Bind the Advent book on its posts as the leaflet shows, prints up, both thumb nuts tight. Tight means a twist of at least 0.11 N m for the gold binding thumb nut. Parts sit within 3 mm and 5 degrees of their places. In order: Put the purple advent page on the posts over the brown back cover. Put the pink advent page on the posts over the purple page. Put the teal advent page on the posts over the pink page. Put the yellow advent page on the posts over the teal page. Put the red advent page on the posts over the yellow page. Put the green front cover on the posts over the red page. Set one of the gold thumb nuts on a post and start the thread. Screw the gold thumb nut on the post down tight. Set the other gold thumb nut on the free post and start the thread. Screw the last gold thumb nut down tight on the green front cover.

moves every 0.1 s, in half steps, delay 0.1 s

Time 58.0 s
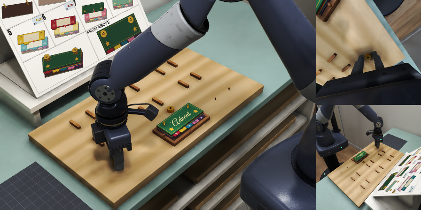C540 R476705445500600500534500406030e532583439

hold
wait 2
R500498500500500500495
hold
hold
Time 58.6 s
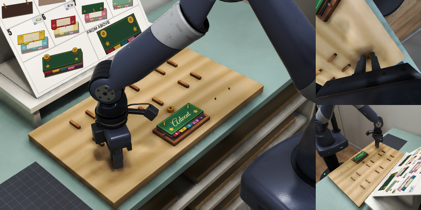C540 R476705445500600500534500406017e532583439

hold
R503478500500494500500
R504458502500480500500
R511446507501448502500
R517446515500416500500
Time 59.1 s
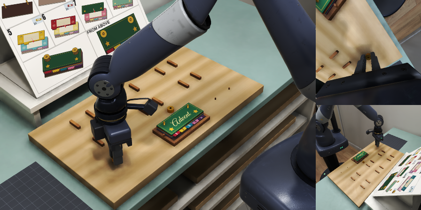C540 R476700445500600500545500411017e536580438

R528456526500398500500
R541472536502396499500
R553484548502394499500
R556494552502394499500
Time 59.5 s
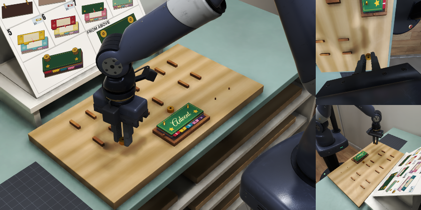C540 R483692452500600500593500464017e545574441

R562498556502392499500
R562498556502392499500
R560498554502396499500
R555500551502402499500
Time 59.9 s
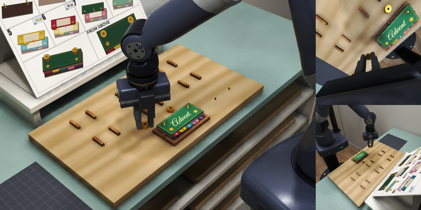C540 R494691462500600500595500532017e550572445

R544500539502424499500
R532498528500446500500
R518498514500472500500
hold
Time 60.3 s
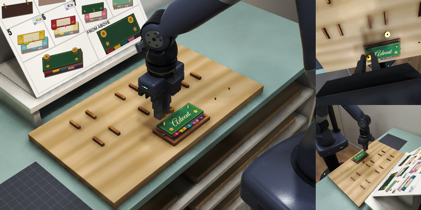C540 R504691471500600500560500580017e556570448

hold
hold
hold
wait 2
R501512502
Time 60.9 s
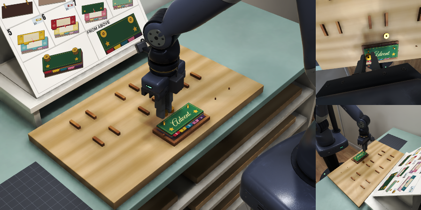C540 R504691471500600500559500581017e555570448

R501526502
R501528502
R503522500
R503514500
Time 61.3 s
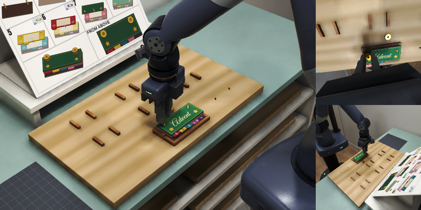C540 R504697472500600500559500581017e552572450

R502510499
R502506499
R503506500
R503504500
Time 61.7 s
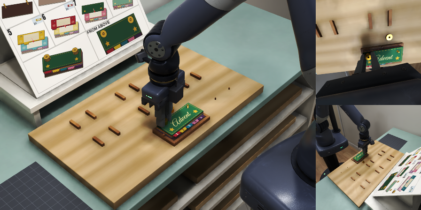C540 R504698471500600500559500581017e551573450

hold
hold
R503500500500542500500
R503500500500586500500
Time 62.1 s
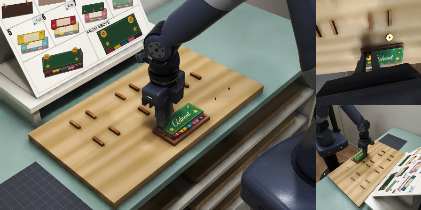C540 R504699472500600500568500573017e551573450

R503500500500604500500
R502500499498606501500
R502500499498606501500
R503502500498606501500
